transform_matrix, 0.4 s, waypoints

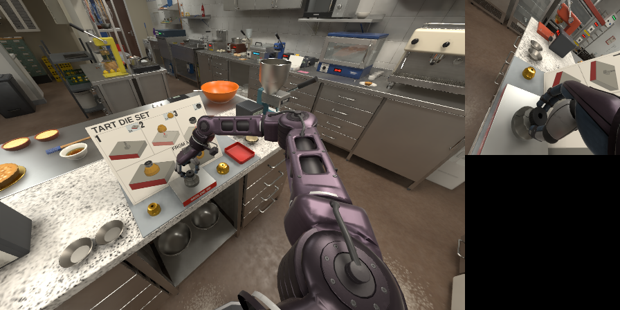R 522 -219 93, -1 -1 -100, 41 91 -2, 32, tips 12 17 104, 20 61 105, 5 61 105, -8 34 48, -18 35 42. Base. Head -43 41. Camera 114 -60 534, 56 -51 -65, -68 -74 0
matrix: -0.911 0.412 -0.010 0.522 0.413 0.911 -0.012 -0.219 0.004 -0.015 -1.000 0.093; gripper: 0.032; thumb: 0.012 0.017 0.104; index: 0.020 0.061 0.105; middle: 0.005 0.061 0.105; ring: -0.008 0.034 0.048; little: -0.018 0.035 0.042
base: 0.000 0.000 0.000
head: -0.745 0.711

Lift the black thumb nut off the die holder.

matrix: -0.409 0.912 -0.010 0.521 0.912 0.409 -0.005 -0.218 -0.001 -0.011 -1.000 0.093; gripper: 0.033; index: 0.020 0.062 0.105; middle: 0.005 0.062 0.105; ring: -0.008 0.034 0.052; little: -0.018 0.034 0.048
base: 0.000 0.001 0.001
